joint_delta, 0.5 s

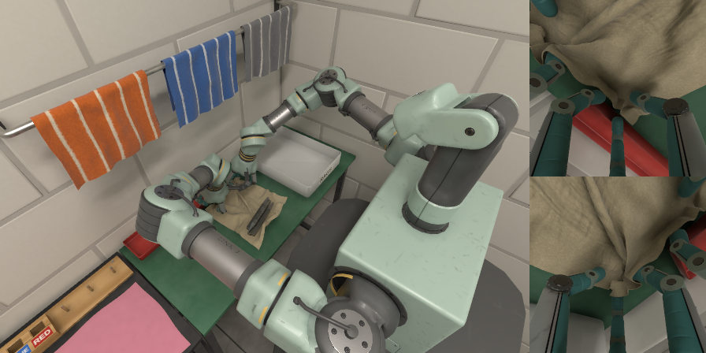R joints 99 26 -124 91 -113 56 -142, 602 -134 846, 30 10 -95, 91 28 31, 40, tips 0 -28 147, 24 14 147, -24 14 147. L joints 97 7 -121 80 -111 60 -132, 601 -8 844, 30 -10 -95, -92 23 -31, 40, tips 0 28 147, 24 -14 147, -25 -15 147. Torso joints 347. Base. Camera 49 362 1625, 45 -53 -72, -78 -62 -3

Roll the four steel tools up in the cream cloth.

R506494480547390505613500t500500500i500500500m500500500 L511487476538425501593501t500500500i500500500m501501500 B500500500
